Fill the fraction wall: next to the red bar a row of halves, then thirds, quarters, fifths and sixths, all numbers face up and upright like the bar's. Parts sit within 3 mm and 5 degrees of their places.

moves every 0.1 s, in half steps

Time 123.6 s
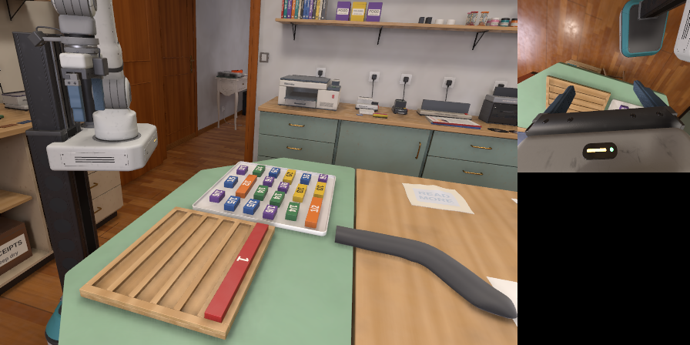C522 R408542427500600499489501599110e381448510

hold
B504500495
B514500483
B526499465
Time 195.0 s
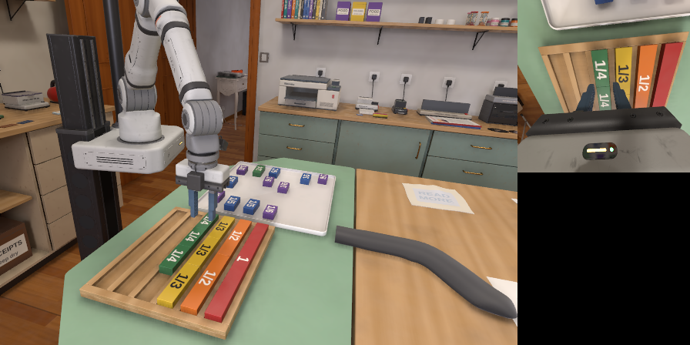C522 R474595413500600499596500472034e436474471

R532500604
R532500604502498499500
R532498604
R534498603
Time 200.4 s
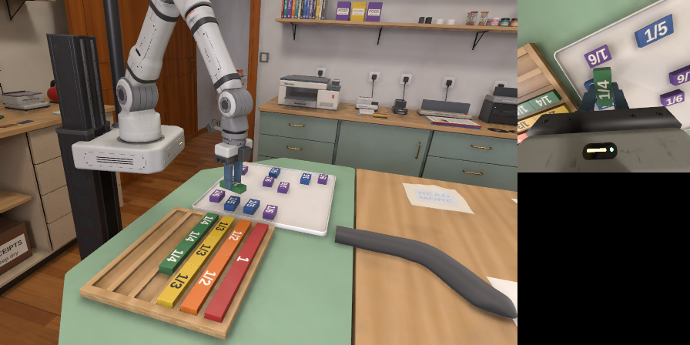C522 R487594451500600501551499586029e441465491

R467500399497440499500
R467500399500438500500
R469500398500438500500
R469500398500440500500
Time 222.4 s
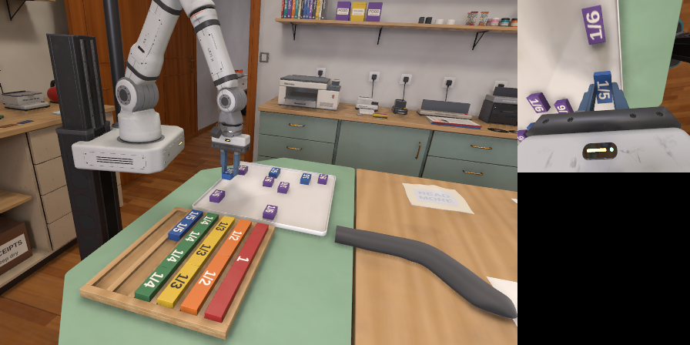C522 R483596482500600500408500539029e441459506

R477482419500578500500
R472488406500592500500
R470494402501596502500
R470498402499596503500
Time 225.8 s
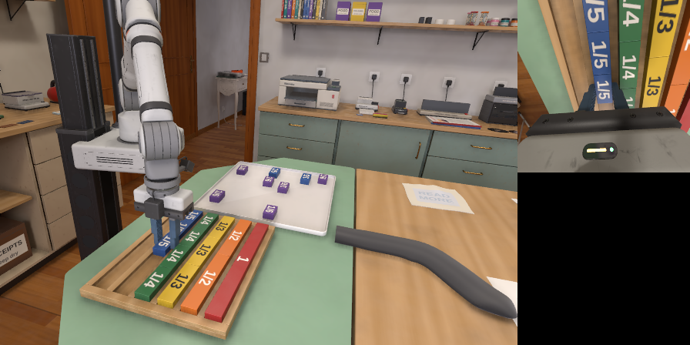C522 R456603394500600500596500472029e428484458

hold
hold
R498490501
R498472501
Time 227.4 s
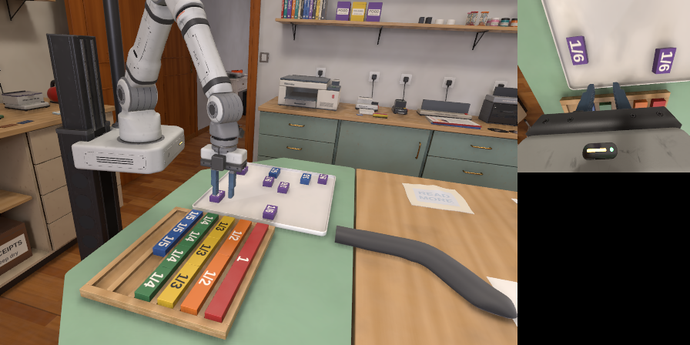C522 R484595444500600499596500472034e440466487

R553500601
R554500599
R557500600
R555500601
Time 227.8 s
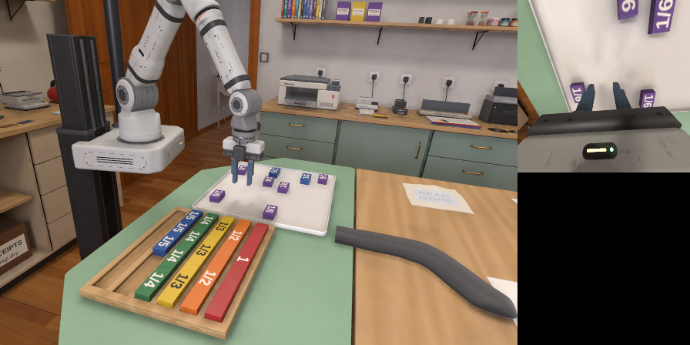C522 R495595465500600500596500472034e446464498

R555500601500502500500
R554498599
R557500600
R555502601
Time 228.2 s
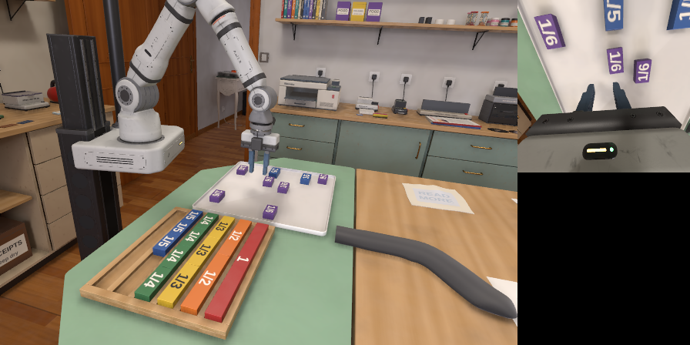C522 R507595487500600499596500471034e452465509

R554504599
R553508597
R546512585
R534516562
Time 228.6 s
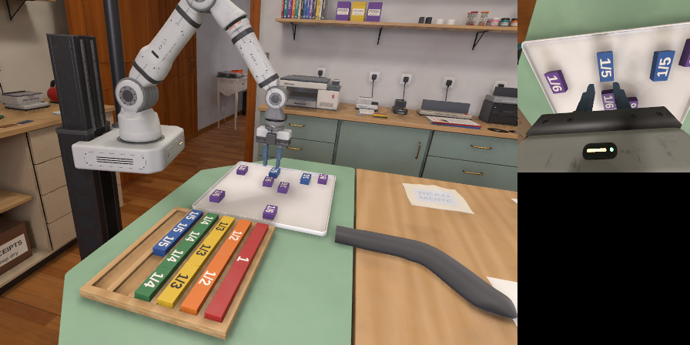C522 R517596506500600499596500471034e459467519

R520516537
R509514516
R502510504
R499504498
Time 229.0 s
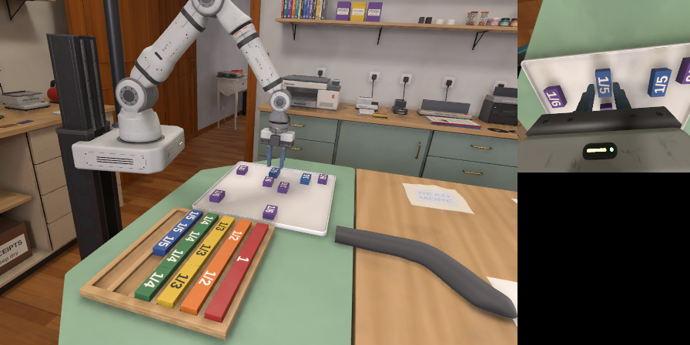C522 R521600513500600500596500471034e462470521

hold
hold
hold
R499512498500500500510
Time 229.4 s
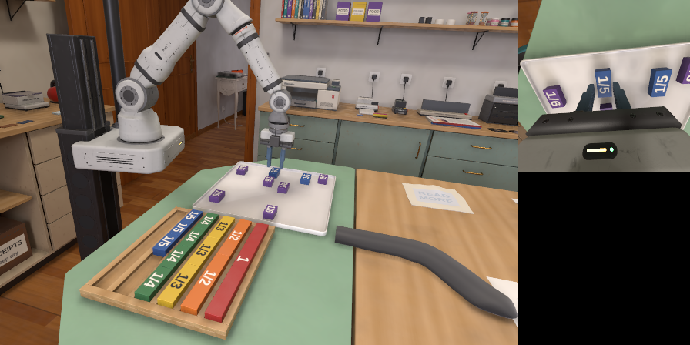C522 R521600512500600500596500471034e462470521

R499524498
R500526500
R500520500
R500510500
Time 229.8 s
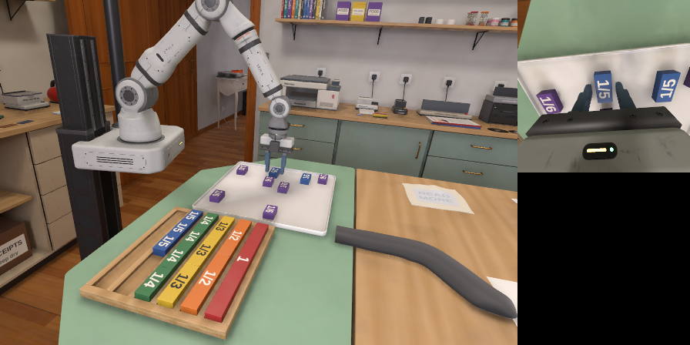C522 R521605512500600500596500471044e465472520

hold
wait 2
R500500500500500500479
hold
hold
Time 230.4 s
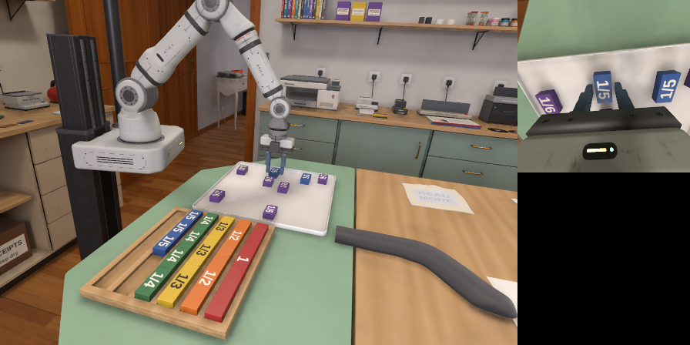C522 R521605512500600500596500471036e465473520

hold
hold
hold
R500486500
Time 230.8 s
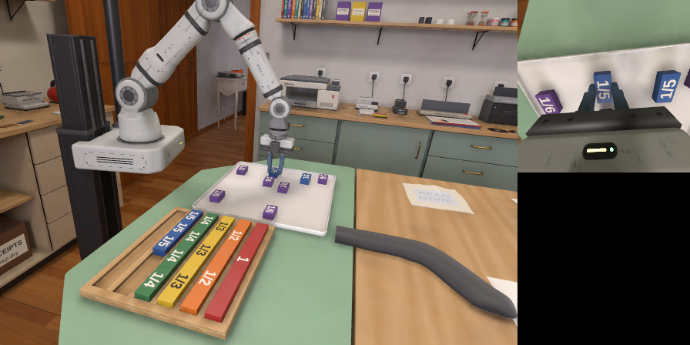C522 R521605512500600500596500471029e465473520

R500462500500500500490
R494450490
R482458468
R470472443
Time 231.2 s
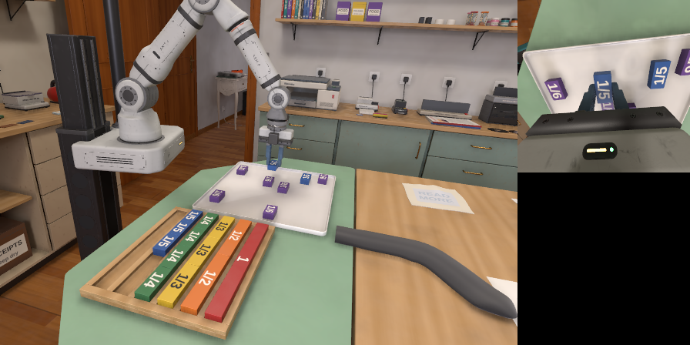C522 R520597509500600500596500471029e460468519

R458482420
R451488408
R449492404
R449498404
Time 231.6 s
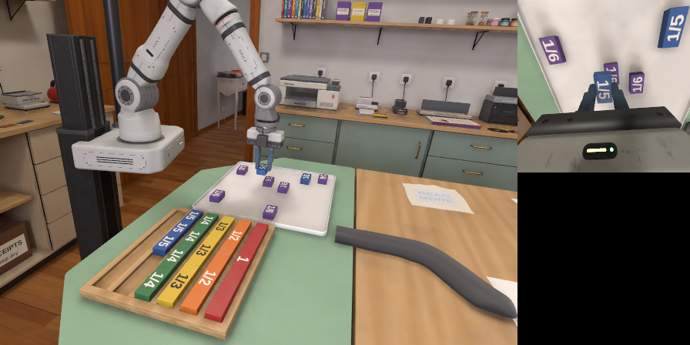C522 R509594488501600500596500471029e453465510

R451500403
R451500403
R449498404
R449500404
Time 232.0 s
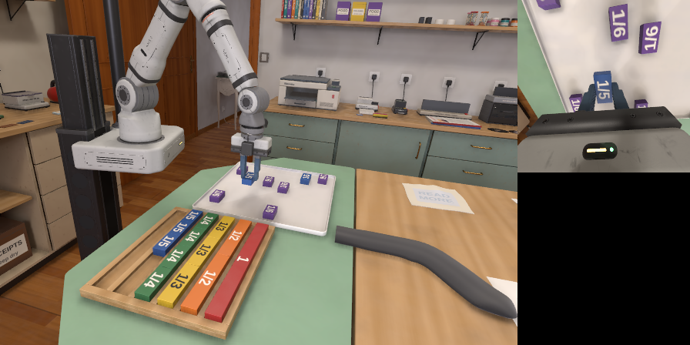C522 R498594467500600500596500471029e448464500

R449500404
R450500406
R450498406
R449500404
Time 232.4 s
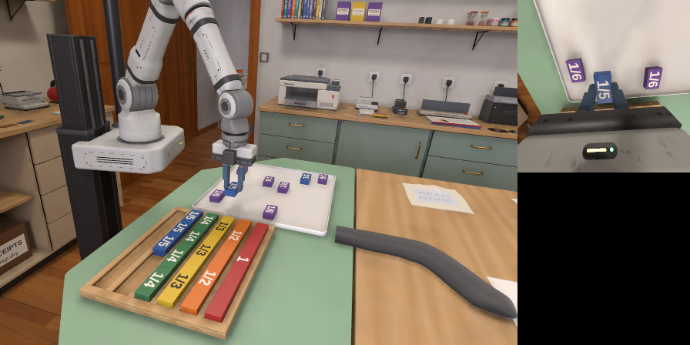C522 R487594447500600500596500471029e442466490

R451500403500500500500
R451500403
R451500403
R449500404
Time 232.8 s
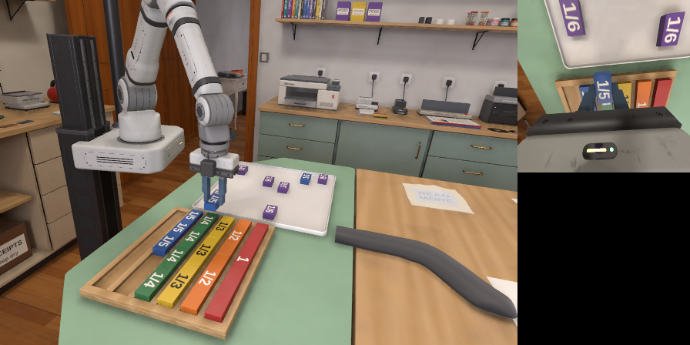C522 R476594426500600500596500471029e437469479

R449500404
R449498404
R452500405
R452500405
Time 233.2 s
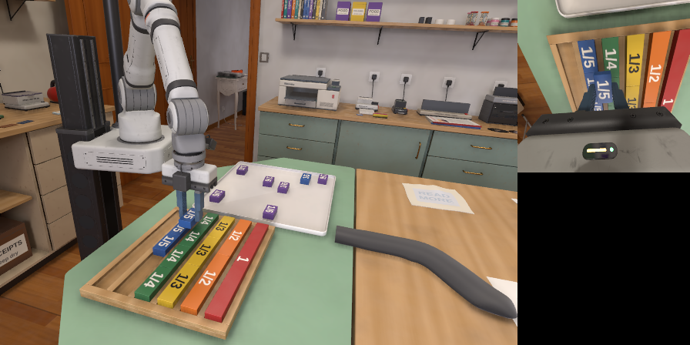C522 R466594405500600500596500471029e432475469

R451502403
R449502404
R451504408
R458506420
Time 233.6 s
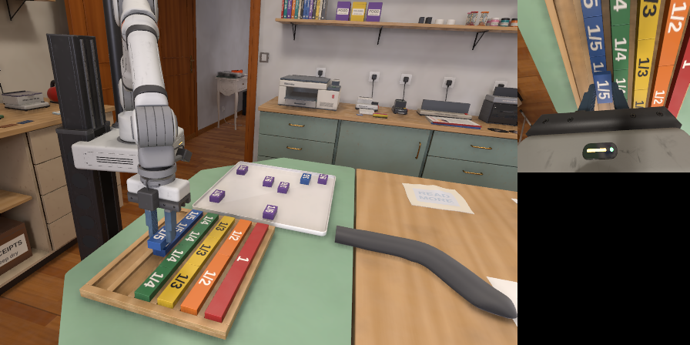C522 R456594387500600500596500471029e427483458

R471508441
R483510464
R492512486
R498510496
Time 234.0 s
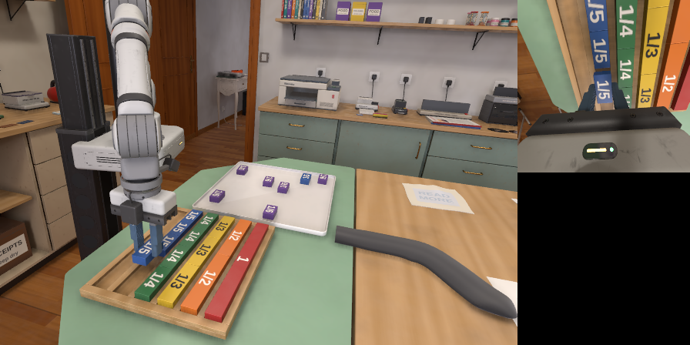C522 R452597378500600500596500471029e425489452

hold
R501500502
hold
hold
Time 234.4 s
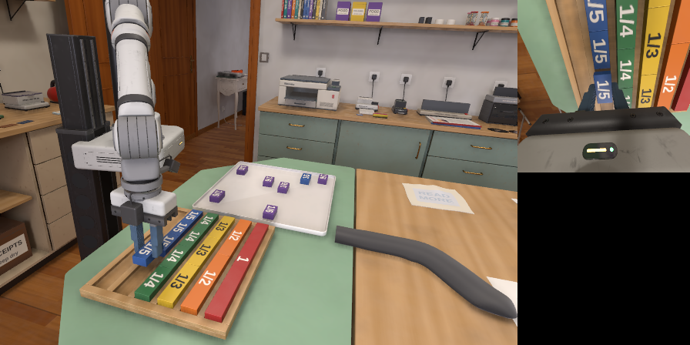C522 R452597378500600500596500471029e425489452

R501508502500498500500
R502518504
R502524504
R501524502
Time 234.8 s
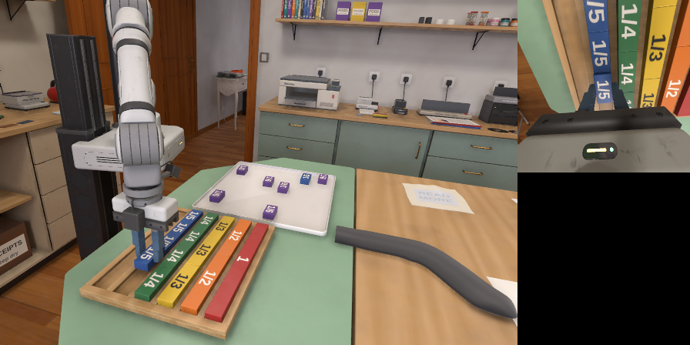C522 R452600379500600500596500472029e425491452

R499516503
R500508504
hold
R501502502
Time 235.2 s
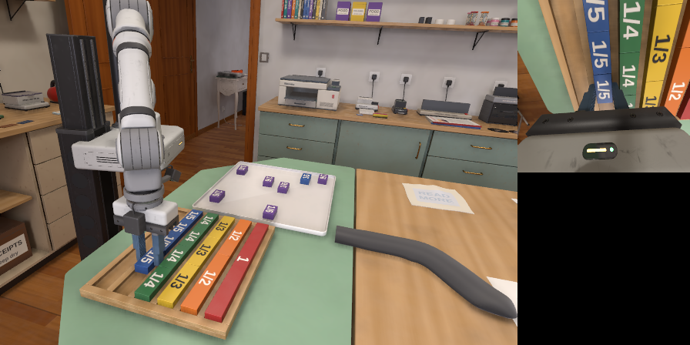C522 R452603379500600499596500472029e425491451

hold
hold
R501500502502500499510
R501500502502500499505
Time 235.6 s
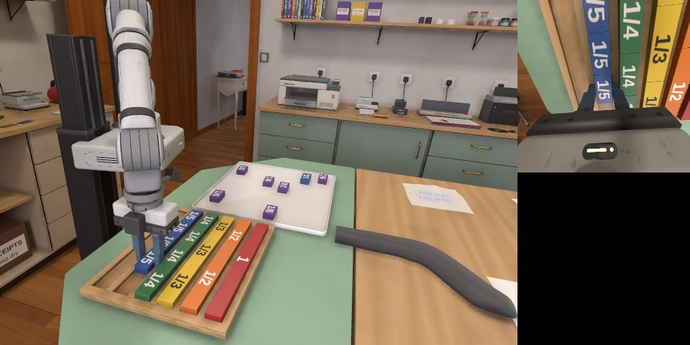C522 R452603379500600500596500472031e425492451

hold
hold
hold
hold
R500496500
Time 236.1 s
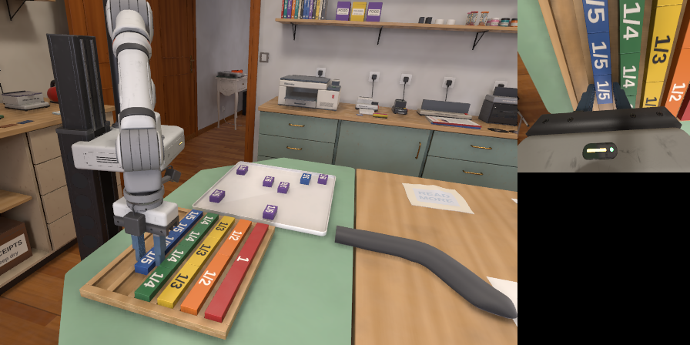C522 R452603379500600500596500472034e425492451

R500480500
R502464504
R515464520
R532476541
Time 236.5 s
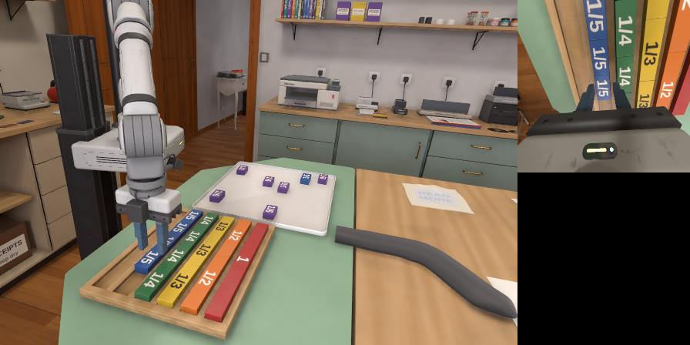C522 R453597381500600500596500472034e425488454

R550484564
R562488581
R567492589
R569498588
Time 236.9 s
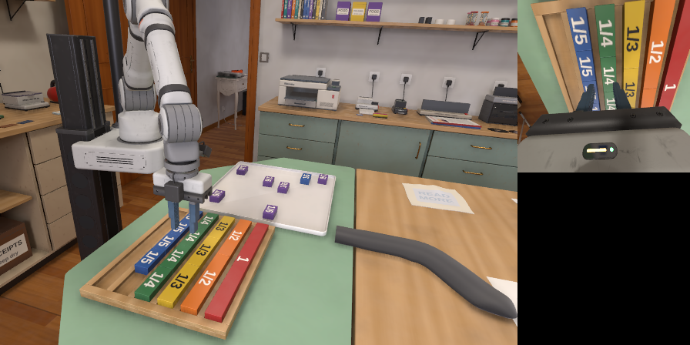C522 R468595399500600500596500472034e431480463

R569500588
R569500588
R569498588500502500500
R568498586
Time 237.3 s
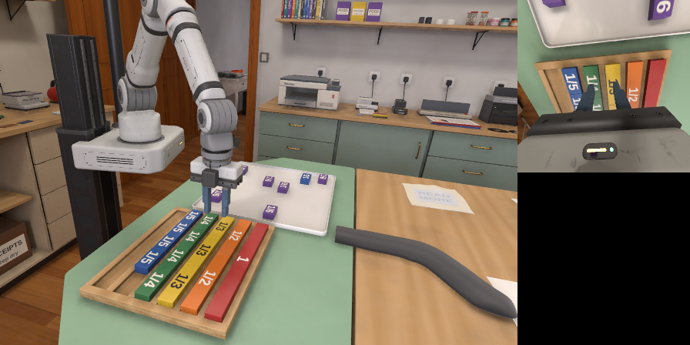C522 R481595416500600500596500471034e439475472

R568500586
R567500589
R569500588
R569500588
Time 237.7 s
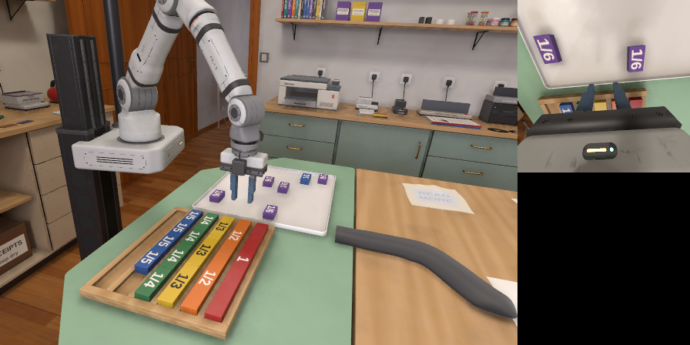C522 R497595437500600500596500471034e446473482

R568500586
R567500587
R567498589
R569498588500500500500
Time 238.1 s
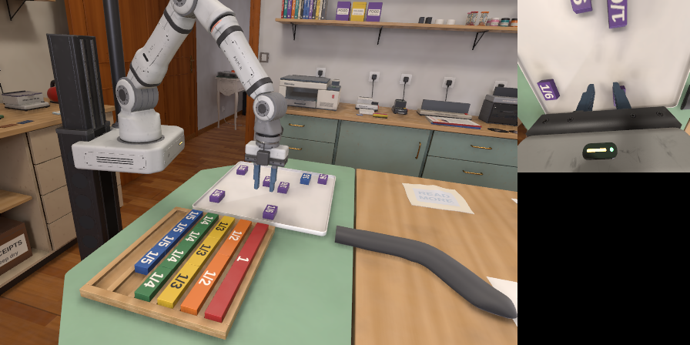C522 R512595456500600500596500471034e454473492

R568500586
R568502586
R568500586
R569500588
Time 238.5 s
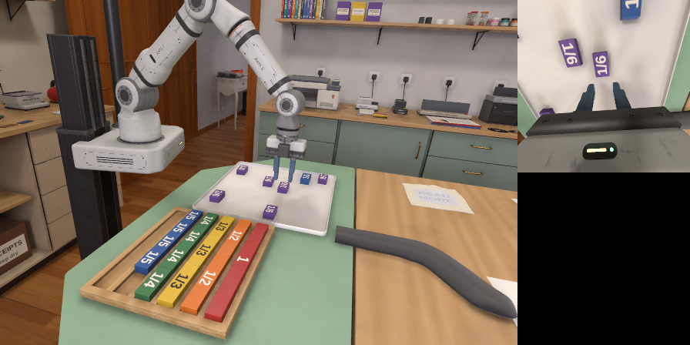C522 R525595473500600500596500471034e462475501

R569500588
R568504586
R568506585
R564510582500502500500
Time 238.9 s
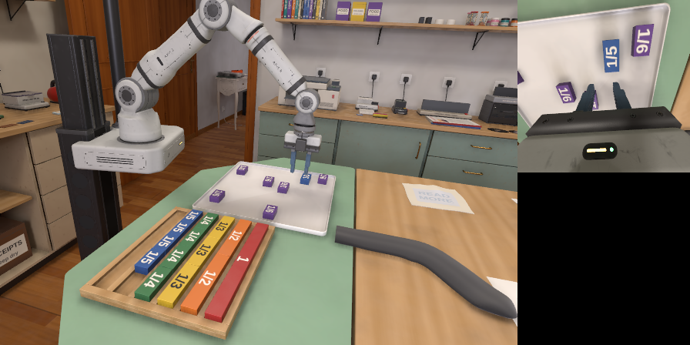C522 R541596494500600500596500470034e470479510

R551514565
R534516544
R517514521
R505512507
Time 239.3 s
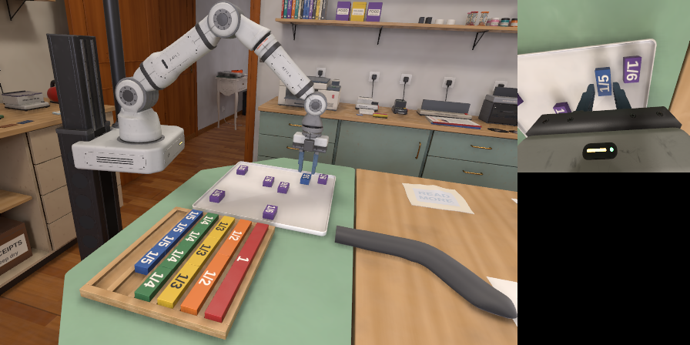C522 R548599502500600500595500470034e475484516

R500508500
hold
hold
hold
R500512500500500500510
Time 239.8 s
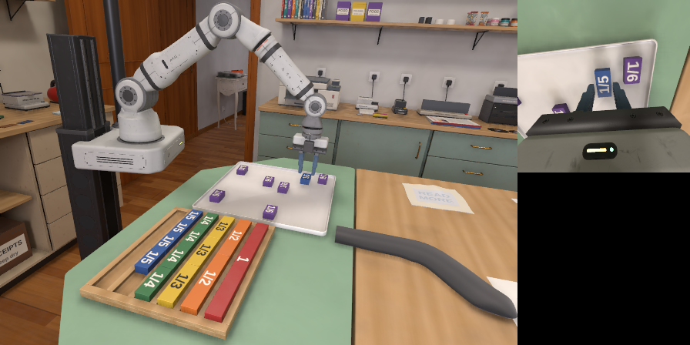C522 R548600502500600500595500470034e475485515

R498522501
R498526501
R500518500
R500510500
